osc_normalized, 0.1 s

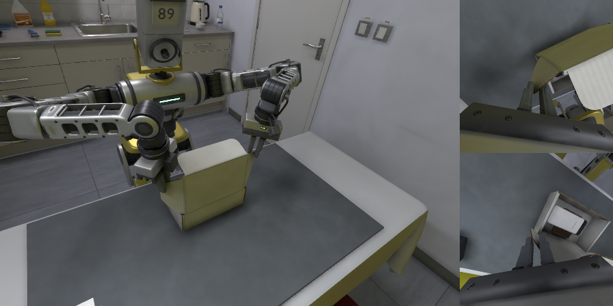R 422 -149 948, -6 12 -99, -61 78 13, 14. L 417 150 948, -6 -12 -99, -59 -80 14, 13. Base. Camera 890 -298 1412, -64 48 -59, 55 83 8

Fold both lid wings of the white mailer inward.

[-0.034, 0.036, -0.002, 0.061, 0.030, -0.187, 0.78, -0.030, -0.035, -0.001, -0.063, 0.029, 0.186, 0.78, 0.000, 0.000, 0.000]
